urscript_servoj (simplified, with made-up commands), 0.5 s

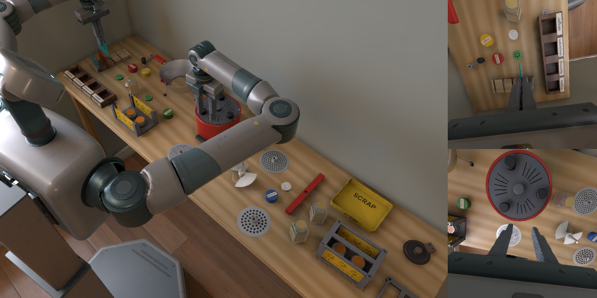R joints 95 29 -88 107 -85 93 -97, 565 -98 181, 0 0 -100, -8 -100 0, 46. L joints 106 56 -110 68 101 -88 -92, 670 551 182, -1 0 -100, -98 20 1, 2. Torso joints 723. Base. Camera -163 -663 1117, 52 35 -78, 56 -83 0
right: servoj([1.6611, 0.5135, -1.5428, 1.8738, -1.4824, 1.6145, -1.6945])
right: rq_move(163)
left: servoj([1.8555, 0.9737, -1.9185, 1.1829, 1.7588, -1.5326, -1.5990])
left: rq_move(251)
set_torso([0.723])
set_base([0.000, 0.000, 0.0000])

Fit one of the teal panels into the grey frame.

right: servoj([1.6612, 0.5145, -1.5426, 1.8748, -1.4825, 1.6142, -1.6946])
left: servoj([1.8692, 1.0072, -1.8989, 1.3792, 1.7391, -1.5330, -1.6099])
left: rq_move(255)
set_base([0.000, 0.000, -0.0006])
